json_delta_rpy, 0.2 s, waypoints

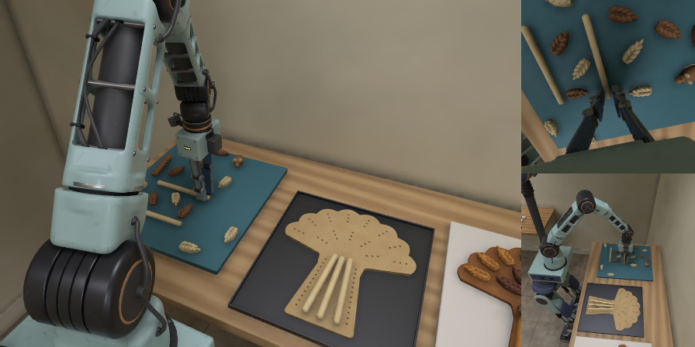R 485 164 45, 0 1 -100, 100 2 0, 20. Base. Camera -148 -301 674, 72 35 -60, 43 -90 -1

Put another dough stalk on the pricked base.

{"arm": {"position": {"x": 0.0, "y": 0.0, "z": -6.0}}}
